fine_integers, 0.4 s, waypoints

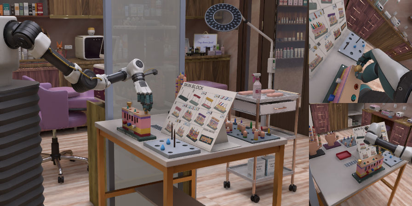R 439 -543 159, 0 1 -100, -65 -76 -1, 22, tips 14 26 124, 24 63 126, 6 63 125, -10 43 56, -22 42 51. Base. Camera -1438 -1453 588, 89 41 -19, 42 -91 0
43916,-54342,15927,-29388,10939,10,2177,1422,2641,12438,2403,6344,12574,586,6293,12536,-973,4278,5567,-2192,4182,5085,0,0,0

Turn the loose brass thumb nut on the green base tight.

44029,-54336,15964,-31014,4605,25,3576,1425,2168,12432,2402,7253,12568,588,7264,12543,-970,4097,6160,-2142,4003,5575,-5,2,-1
